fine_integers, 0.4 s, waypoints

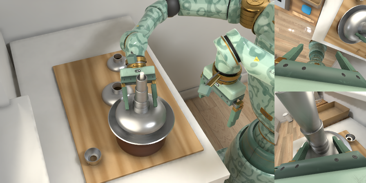R 603 -164 190, 33 78 -52, 92 -39 -1, 80. L 487 38 314, 0 0 -100, 0 -100 0, 110. Base. Camera 992 452 1045, -35 -58 -74, -86 51 0
60326,-16435,19002,-19647,-12899,-10949,8037,48653,3827,31355,31416,15,-14,11000,0,0,0

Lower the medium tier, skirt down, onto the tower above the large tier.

56825,-26558,19954,-19595,-12977,-10913,8337,48654,3834,31330,31411,9,-11,11000,-1,0,0
